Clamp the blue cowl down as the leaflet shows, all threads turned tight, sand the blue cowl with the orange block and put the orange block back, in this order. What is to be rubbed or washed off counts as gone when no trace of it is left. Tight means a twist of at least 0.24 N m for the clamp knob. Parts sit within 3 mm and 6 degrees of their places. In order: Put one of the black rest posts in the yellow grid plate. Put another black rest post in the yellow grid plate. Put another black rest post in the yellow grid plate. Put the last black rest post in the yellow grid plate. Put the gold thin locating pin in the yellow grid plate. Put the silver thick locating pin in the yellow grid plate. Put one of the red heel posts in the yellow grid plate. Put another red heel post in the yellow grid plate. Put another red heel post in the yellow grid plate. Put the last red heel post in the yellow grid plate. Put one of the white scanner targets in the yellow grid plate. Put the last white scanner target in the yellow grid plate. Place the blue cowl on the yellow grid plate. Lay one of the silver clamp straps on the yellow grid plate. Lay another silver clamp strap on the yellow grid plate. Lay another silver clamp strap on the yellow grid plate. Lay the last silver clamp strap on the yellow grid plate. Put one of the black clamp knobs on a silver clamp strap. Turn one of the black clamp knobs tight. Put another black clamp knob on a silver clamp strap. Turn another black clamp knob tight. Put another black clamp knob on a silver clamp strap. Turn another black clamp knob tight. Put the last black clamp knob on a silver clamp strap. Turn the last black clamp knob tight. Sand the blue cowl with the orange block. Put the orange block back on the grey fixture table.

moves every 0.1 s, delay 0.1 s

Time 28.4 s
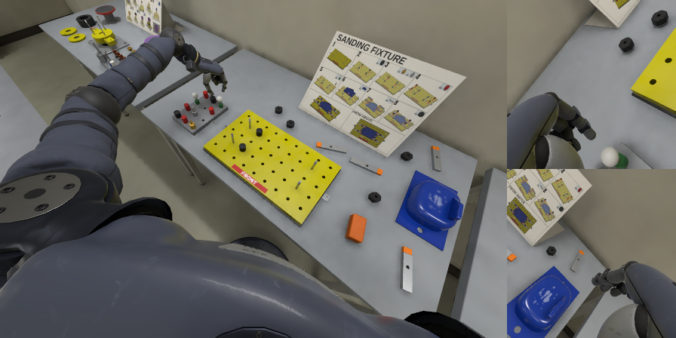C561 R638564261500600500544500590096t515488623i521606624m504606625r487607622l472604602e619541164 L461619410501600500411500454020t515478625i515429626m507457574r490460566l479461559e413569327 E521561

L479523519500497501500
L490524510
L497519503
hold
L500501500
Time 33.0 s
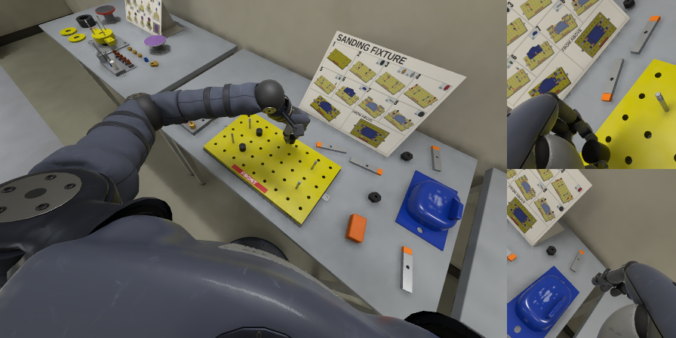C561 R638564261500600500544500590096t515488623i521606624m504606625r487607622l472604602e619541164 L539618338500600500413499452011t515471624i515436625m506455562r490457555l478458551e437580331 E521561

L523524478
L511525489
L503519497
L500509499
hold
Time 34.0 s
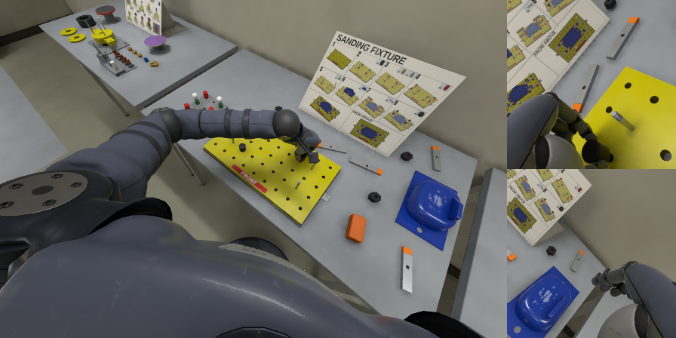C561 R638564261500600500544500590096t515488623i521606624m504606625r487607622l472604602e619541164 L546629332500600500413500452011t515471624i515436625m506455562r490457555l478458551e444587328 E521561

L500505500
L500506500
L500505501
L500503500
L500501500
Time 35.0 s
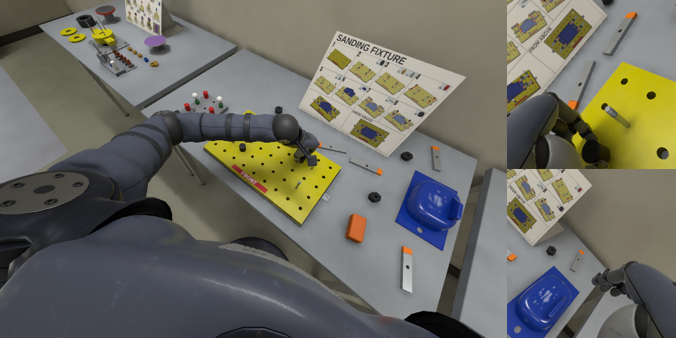C561 R638564261500600500544500590096t515488623i521606624m504606625r487607622l472604602e619541164 L546633332500600500413500452011t515472624i515436625m506455562r490457555l478458551e444589327 E521561

Lt500501500i500499500
Lt500502500i500498500
L500500500t500503500i500497500
Lt500504500i500496500
Lt500504500i500495500m500501505r500502504l501502503
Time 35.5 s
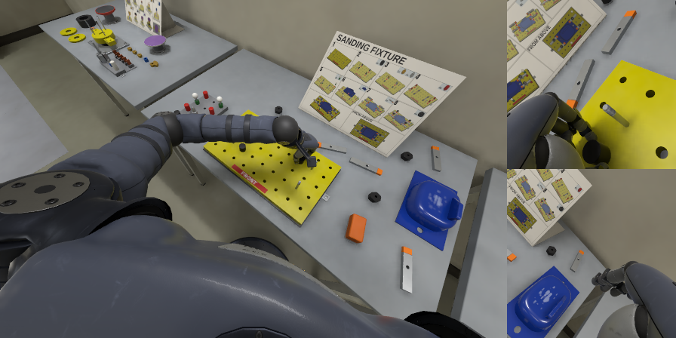C561 R638565261500600500544500590096t515488623i521606624m504606625r487607622l472604602e619541164 L546633332500600500413500452017t515475624i515433625m506455562r490457555l478458551e444589327 E521561

Lm500502507l500501503
Lt500501500m500501508r500502507l500501504
Lm500500507r500500504l500501502
Lm500500505r500500503l501503504
Lm500500502r500500502l501502503
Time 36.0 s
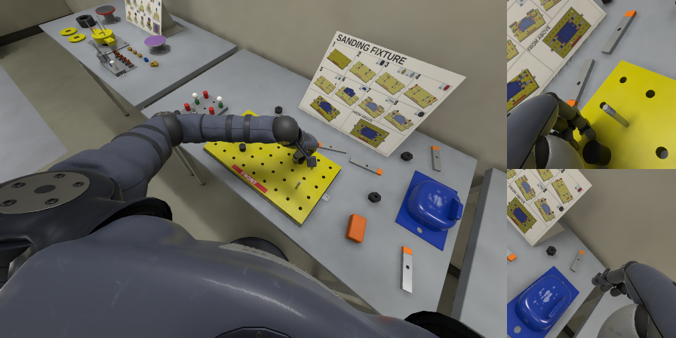C561 R638565261500600500544500590096t515488623i521606624m504606625r487607622l472604602e619541164 L546633332500600500413500452020t515478624i515429625m506457573r490459563l479461557e444589327 E521561

L500499500m500500502r500500502l501501503
Lr500500502
L500497500r500500502
L499487500l500499501
L496476502r500501501e497487507
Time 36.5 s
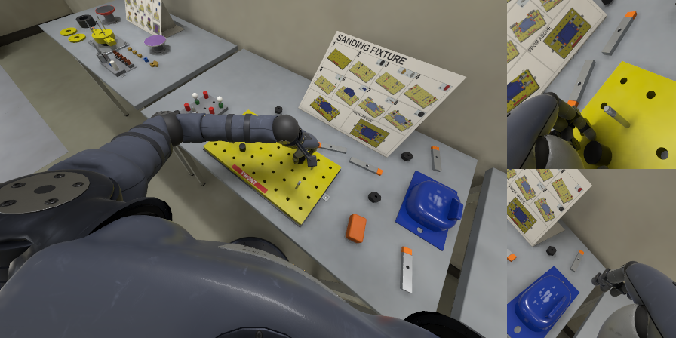C561 R638565261500600500544500590096t515488623i521606624m504606625r487607622l472604602e619541164 L545631332500600500413500452020t515478624i515429625m506457574r490459565l479461559e444588328 E521561

L485473508e486482508
L472476513
L461483518
L454490521
L451494523
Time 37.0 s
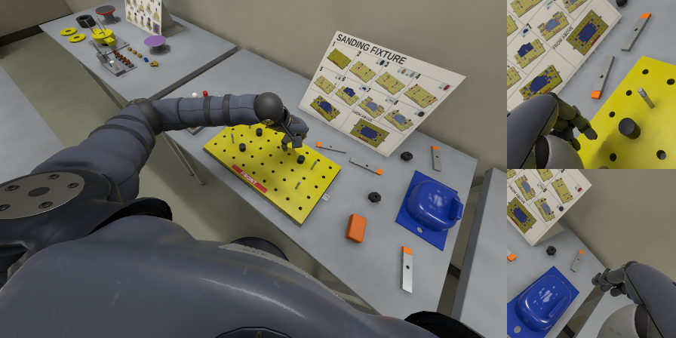C561 R638564261500600500544500590096t515488623i521606624m504606625r487607622l472604602e619541164 L526619341500600500413500452020t515478624i515429625m506457574r490460566l479461559e427579329 E521561

L452496523
L452498522
L452499522e459483483
L452500522e462481482
L452500523
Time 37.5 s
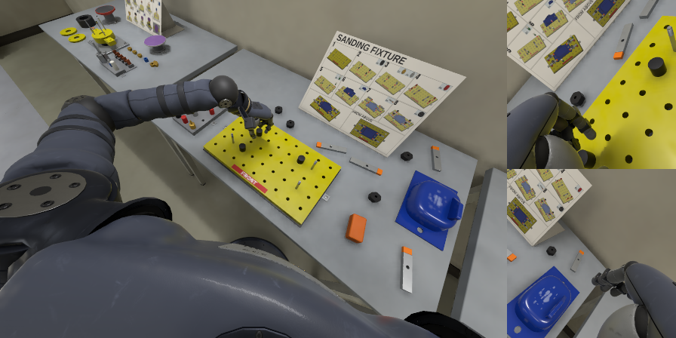C561 R638565261500600500544500590096t515488623i521606624m504606625r487607622l472604602e619541164 L502618352500600500412500452020t515478624i515429625m506457574r490460566l479461559e403570320 E521561

L452500523
L452500523
L452501522
L452501522
L451501523
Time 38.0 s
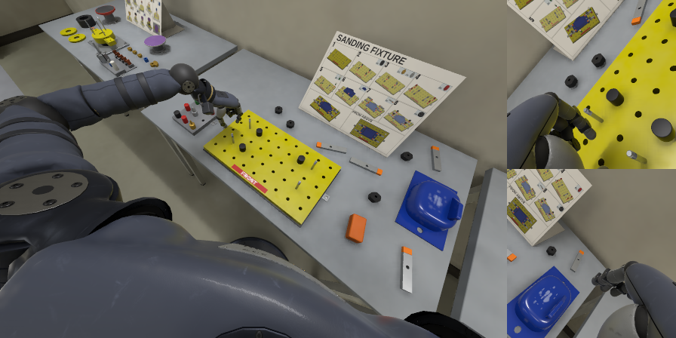C561 R638565261500600500544500590096t515488623i521606624m504606625r487607622l472604602e619541164 L473619366500600500413500452020t515478624i515429625m506457574r490460566l479461559e389563309 E521561

L451502523
L452502523
L452502522
L452503522
L452504522
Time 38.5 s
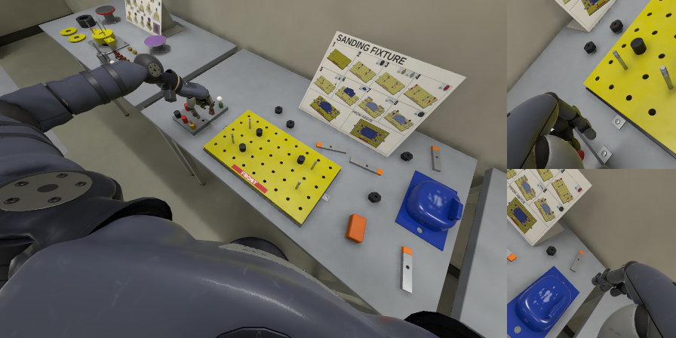C561 R638565261500600500544500590096t515488623i521606624m504606625r487607622l472604602e619541164 L449620378500600500413500452020t515478624i515429625m506457574r490460566l479461559e384559303 E521561

L452504523
L452505523
L454509522e505502506
L458512520
L470516514
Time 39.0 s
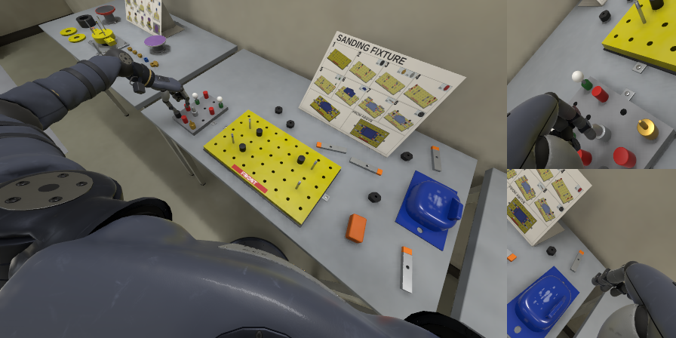C561 R638565261500600500544500590096t515488623i521606624m504606625r487607622l472604602e619541164 L421625391500600500413500452020t515478624i515429625m506457574r490460566l479461559e385561305 E521561

L483519507
L494512503
hold
hold
L500500499
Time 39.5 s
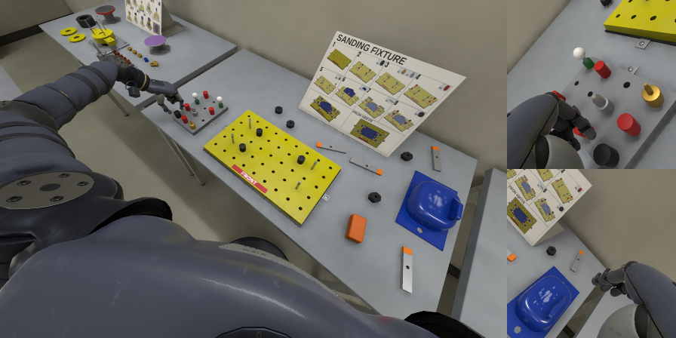C561 R638565261500600500544500590096t515488623i521606624m504606625r487607622l472604602e619541164 L419629392500600500412500452020t515478624i515429625m506457574r490460566l479461559e387564307 E521561

L500501500
L500507500
L500513500
L500513500t500495499i500505499m500500499
L500509500t500498500i500502500m500499500
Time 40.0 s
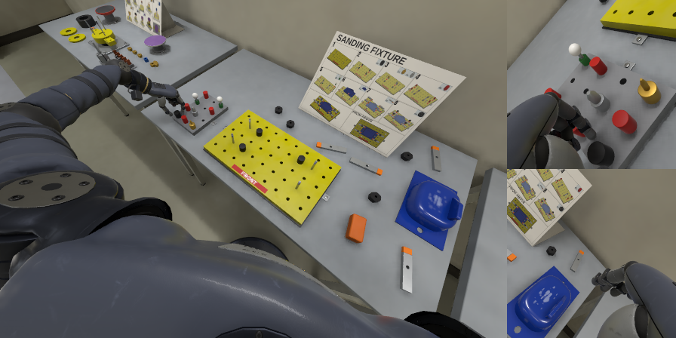C561 R638565261500600500544500590096t515488623i521606624m504606625r487607622l472604602e619541164 L419634392500600500413500452017t515476624i516431625m506457574r490460566l479461559e388565307 E521561

L500505499t500495499i500505499m500500499
Lt500500501i500499500m500500501
L500500500t500496499i500504499m500501500
Lt499500501i499501501m500500501
Lt499496500i499502500
Lt500497501i500503501
Lt500495500i500505500
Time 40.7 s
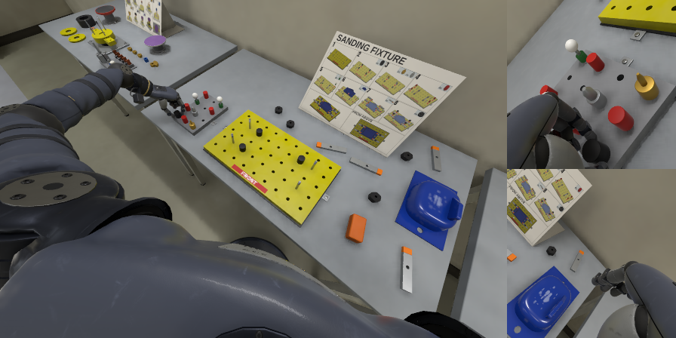C561 R638565261500600500544500590096t515488623i521606624m504606625r487607622l472604602e619541164 L418635392500600500413500452013t515472624i515433625m506457574r490460566l479461559e388566308 E521561

Lt501498499i501503499
Lt501492497i501508497m500500498r500500498l500500499
Lt501486495i502514495m500500497r500500497l500500497
Lt501484496i502514496l501500497
L500498500t501485496m500500497r500500497
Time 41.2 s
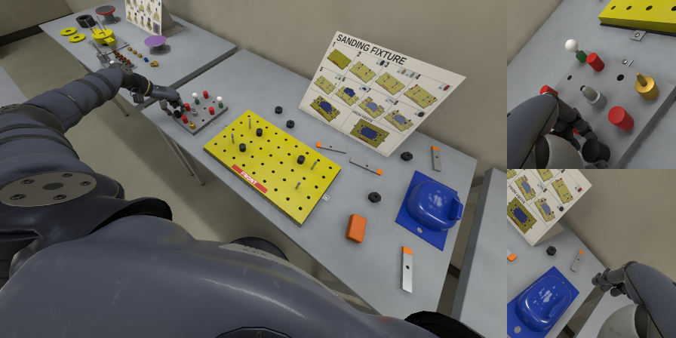C561 R638565261500600500544500590096t515488623i521606624m504606625r487607622l472604602e619541164 L419635392500600500413500452010t515471624i515435625m506456572r490460564l479461557e388566308 E521561

L500487500m500500497r500500497l501499498
L501476499m500500497l500500498
L508469494500503500500m500500497r500500497l500500498
L518468487500505500500m500500497l500500498
L529474479500506500500m500500497r500499497l500499498
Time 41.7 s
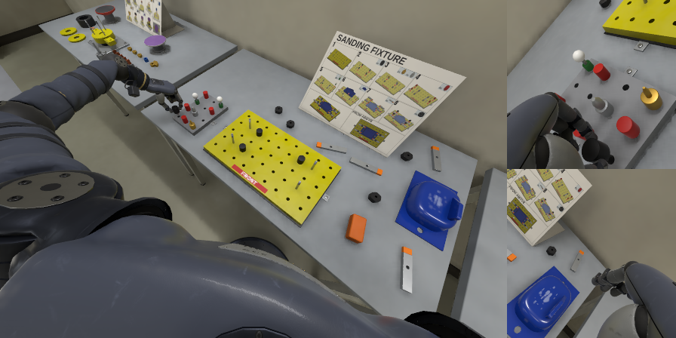C561 R638565261500600500544500590096t515488623i521606624m504606625r487607622l472604602e619541164 L421624390500600500411500454010t515470624i516435625m506456568r490460560l479460554e385561305 E521561

L538483473500507500500
L542490470500508499500m500500497l500499498
L543494469500508499500r499499498
L543496469499507500500
L544496470499507500500m500499499l500499499
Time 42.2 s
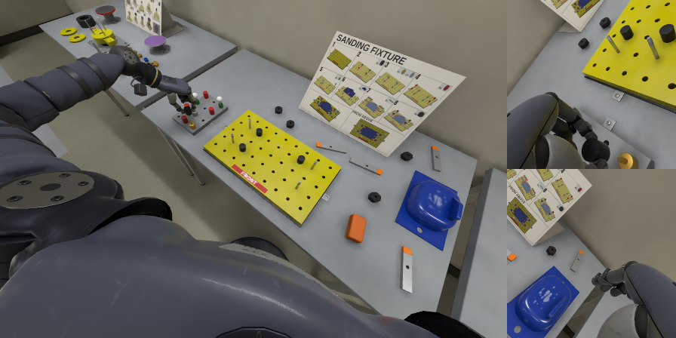C561 R638565261500600500544500590096t515488623i521606624m504606625r487607622l472604602e619541164 L445617373499600500405499468010t515470624i516435625m506456564r490459556l478459551e382557301 E521561

L544497470500508499500r500498499e503499505
L544498469500508499500
L544498469500507500500
L543500469499507500500
L543500469499508499500
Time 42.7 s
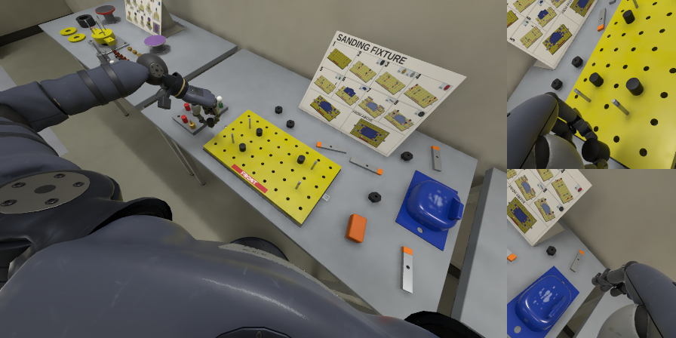C561 R638564261500600500544500590096t515488623i521606624m504606625r487607622l472604602e619541164 L469615356499600500402499482010t515470624i516435625m506455563r490457556l478458551e384559305 E521561

L543500469500508499500
L544500469500507500500
L544501469500507500500
L544501470500508499500e524511521
L543501470500508499500e527512521
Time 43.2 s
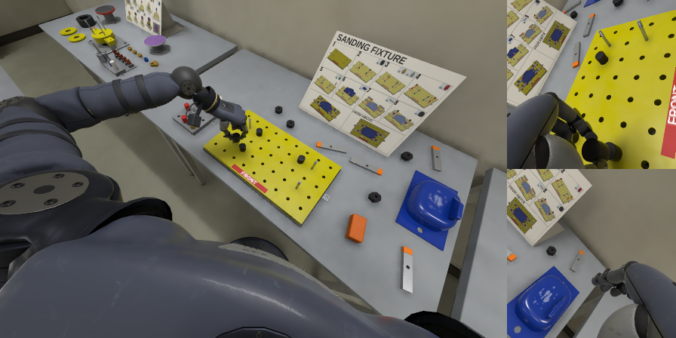C561 R638564261500600500544500590096t515488623i521606624m504606625r487607622l472604602e619541164 L494616338500600500400500497010t515470624i516435625m506455563r490457556l478458551e395566314 E521561

L543502469500507500500
L543503469500507500500
L543504469500507500500
L543507469500508500500
L541511471500508499500
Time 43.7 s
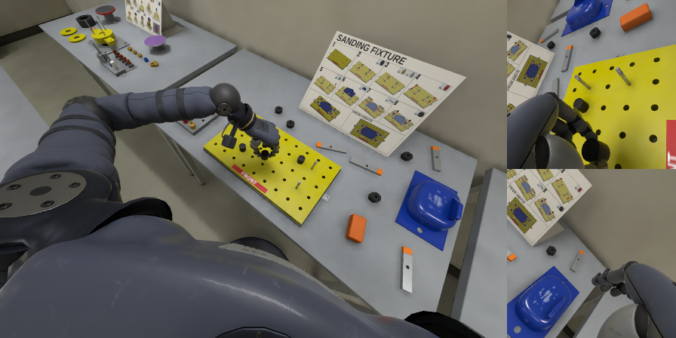C561 R638565261500600500544500590096t515488623i521606624m504606625r487607622l472604602e619541164 L518618321500600500401500511010t515470624i516435625m506455563r490457556l478458551e415576325 E521561

L537516474500507499500
L524521483500505500500
L510522492500503500500
L502514497
hold
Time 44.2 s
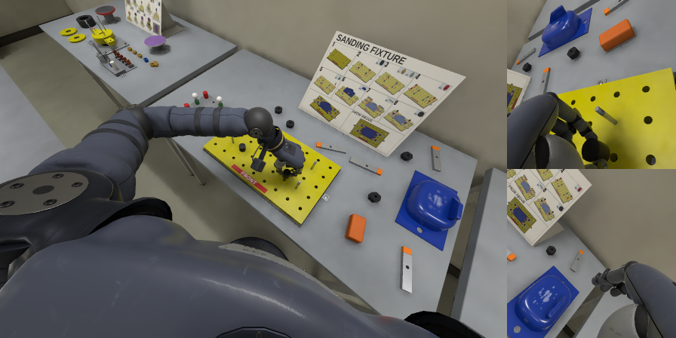C561 R638565261500600500544500590096t515488623i521606624m504606625r487607622l472604602e619541164 L529628313499600500402499519010t515470624i516435625m506455563r490457556l478458551e427584326 E521561

hold
hold
hold
L500502501e500498501
L499504501e499498501
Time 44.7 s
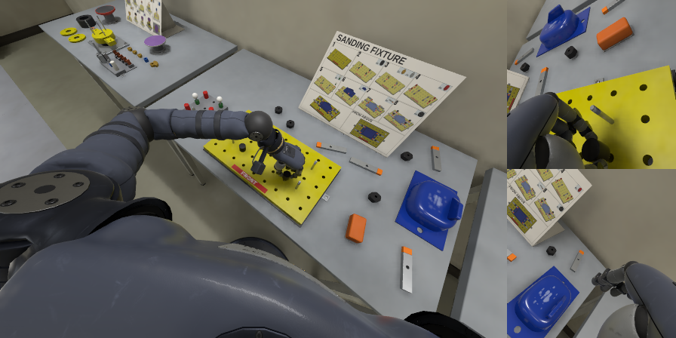C561 R638565261500600500544500590096t515488623i521606624m504606625r487607622l472604602e619541164 L529628313500600500402500519010t515470624i516435625m506455563r490457556l478458551e427584327 E521561

L499505500
L499505500
L500505500
L500504500
Lt502487496
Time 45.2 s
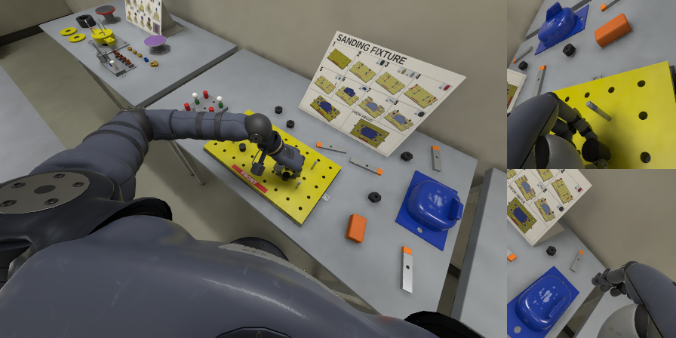C561 R638564261500600500544500590096t515488623i521606624m504606625r487607622l472604602e619541164 L529631313500600500402500519010t515470624i516435625m506455563r490457556l478458551e426584326 E521561

hold
L500500500
hold
L500502500
L500505500
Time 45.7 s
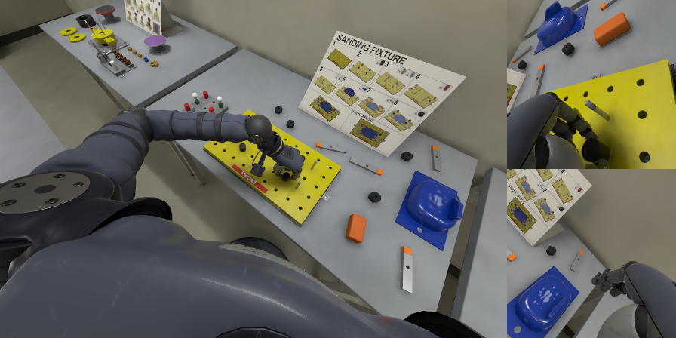C561 R638564261500600500544500590096t515488623i521606624m504606625r487607622l472604602e619541164 L529631313500600500402500519010t516470624i516435625m506455563r490457556l478458551e426584326 E521561

L500506500t501493498i501508498
Lt500499500i500501500
Lt500501500i500499500
L500500500t500502500i500497500
Lt500503500i500496500
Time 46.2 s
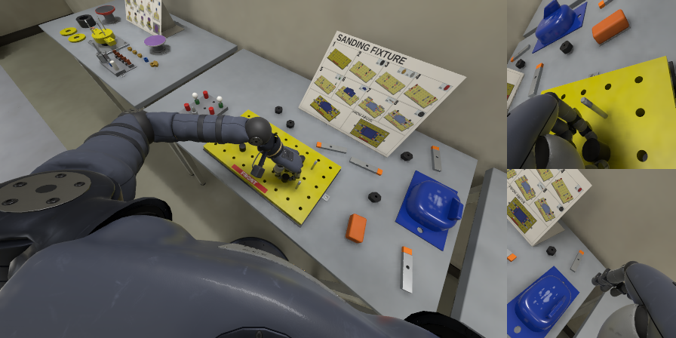C561 R638564261500600500544500590096t515488623i521606624m504606625r487607622l472604602e619541164 L529633313500600500402500519013t516472624i516433625m506455563r490457556l478458551e426585326 E521561

Lt500503500
Lt500503500m500500501
Lt500503500m500501505r500501502l500501501
Li500499500m500500506r500502506l501502505
Lt500502500m500500506r500502505l500502504
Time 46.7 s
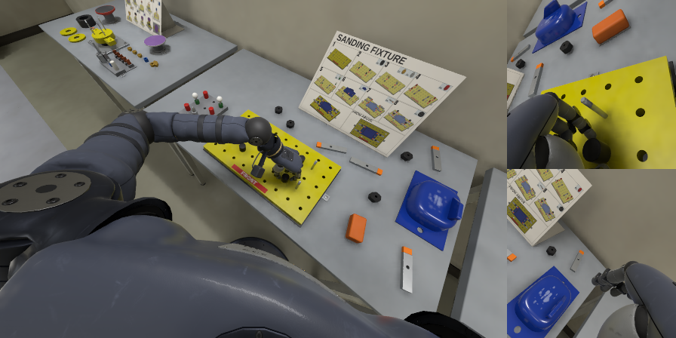C561 R638564261500600500544500590096t515488623i521606624m504606625r487607622l472604602e619541164 L529633313500600500402500519019t515477624i515429625m506456568r490459559l478460554e426585326 E521561

Lm500500506r500501507l501502506
L500499500m500501505r500501505
Lm500500502l501500504
L500499500m500500502r500500502l500500502
L499494500t500498500i500502500r500500501
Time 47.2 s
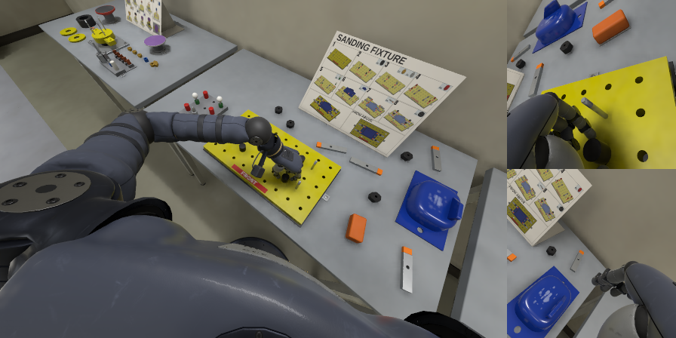C561 R638564261500600500544500590096t515488623i521606624m504606625r487607622l472604602e619541164 L529633313500600500402500519020t515477624i516429625m507456573r490460566l479461559e426585326 E521561

L499483500t500494499i500507499m500500499r500500499l500500499
L493477504t500499500i500502500m500500501r500500501l501500500
L482478512i499499500
L471481520r500500501l500500501
L463488525
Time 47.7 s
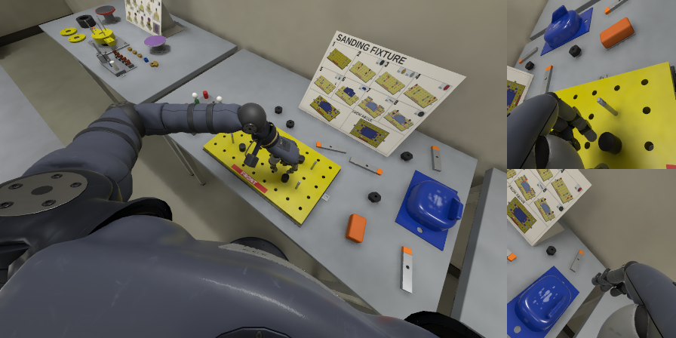C561 R638565261500600500544500590096t515488623i521606624m504606625r487607622l472604602e619541164 L521622318500600500402500519017t515476624i515430625m507457575r490460566l479461559e419578326 E521561

L459493528t500501500i500499500
L458496528
L458497529
L458498529
L458499528
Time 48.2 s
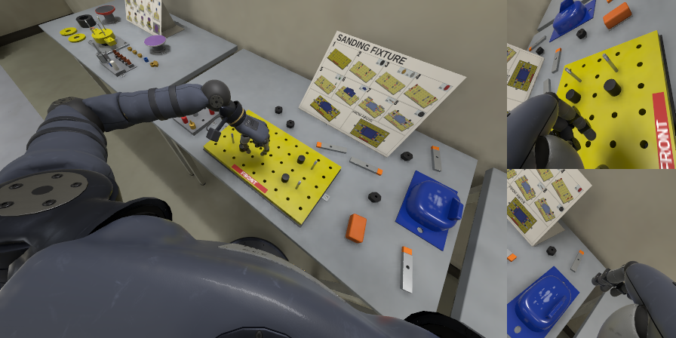C561 R638564261500600500544500590096t515488623i521606624m504606625r487607622l472604602e619541164 L496620335500600500402500519018t515476624i515430625m507456575r490460566l479461560e400570317 E521561

L458499528
L458499529e482486487
L459500529
L459500528
L458500528
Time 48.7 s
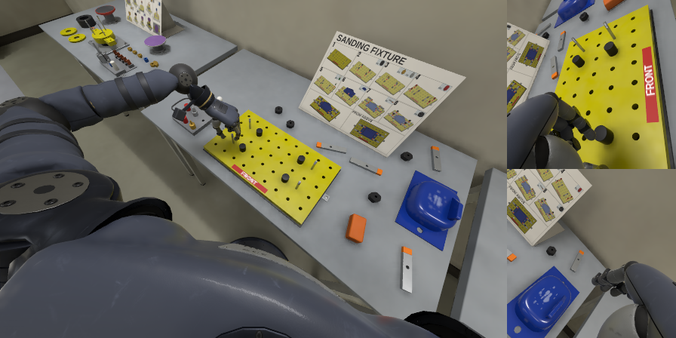C561 R638565261500600500544500590096t515488623i521606624m504606625r487607622l472604602e619541164 L475620350500600500402500519018t515476624i515430625m507456575r490460566l479461560e390564310 E521561

L458501528
L458502528
L458502529
L459503529
L460505528
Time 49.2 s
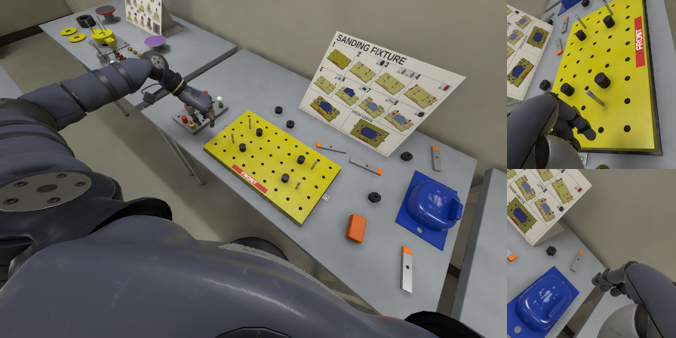C561 R638565261500600500544500590096t515488623i521606624m504606625r487607622l472604602e619541164 L450621367501600500402501519018t515476624i515430625m507456575r490460566l479461560e388563308 E521561

L461509527e506501507
L467514522
L480517513
L491516506
L497509502
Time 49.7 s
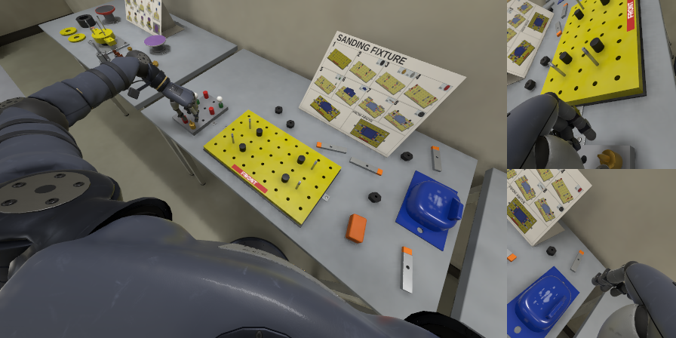C561 R638564261500600500544500590096t515488623i521606624m504606625r487607622l472604602e619541163 L438628375500600500402500519018t515476624i515430625m507456575r490460566l479461560e391565311 E521561

L500502500
hold
hold
L500506499
L499512499t500498500i500502500
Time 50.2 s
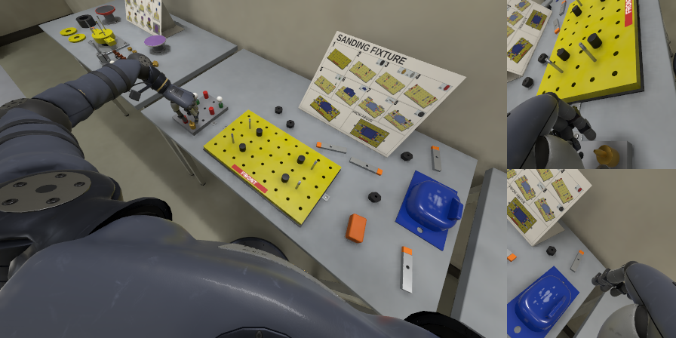C561 R638564261500600500544500590096t515488623i521606624m504606625r487607622l472604602e619541164 L437630375500600500402500519018t515476624i515430625m507456575r490460566l479461560e391566311 E521561

L500513499t500496500i500504500m500500499r500500499
L500510500t500498500i500502500r499500500
Lt500496499i500505499r500500499
L500501500t500501500i500499500r500500501
Lt500498500i500503500
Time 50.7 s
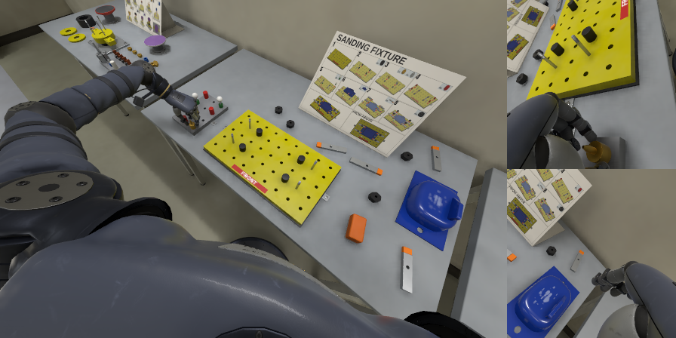C561 R638564261500600500544500590096t515488623i521606624m504606625r487607622l472604602e619541164 L437634375500600500402500519013t515473624i515433625m507457574r490460566l478461560e392567311 E521561

Li500503501m500500501
Lt500497501i500504500
Li500505500r500500499
Lt500501500i500503499
Lt500495498i501508498m500500499l500500499
Lt501488496i502513496m500500497r500500497l501500497
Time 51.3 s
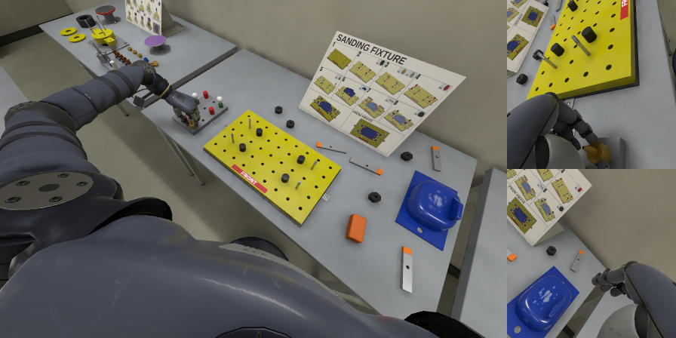C561 R638564261500600500544500590096t515488623i521606624m504606625r487607622l472604602e619541164 L437634375500600500402500519011t515473624i515437625m507457574r490460566l478461560e392567311 E521561

Lt501484495i502515495
L500498500m500500497r500500497
L501489499t501485496i503515495m500500497r500500497l501499497
L504479498m500500497
L518478494m500500497r500500497
